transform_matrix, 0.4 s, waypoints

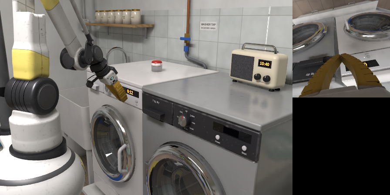R 463 159 1093, 57 1 -82, 0 100 0, 0. Camera -195 -900 1459, 57 77 -28, 80 -60 0
matrix: -0.821 -0.004 0.571 0.463 -0.001 1.000 0.006 0.159 -0.571 0.005 -0.821 1.093; gripper: 0.000

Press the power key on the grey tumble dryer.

matrix: -0.818 0.000 0.575 0.456 -0.001 1.000 -0.001 -0.004 -0.575 -0.002 -0.818 1.123
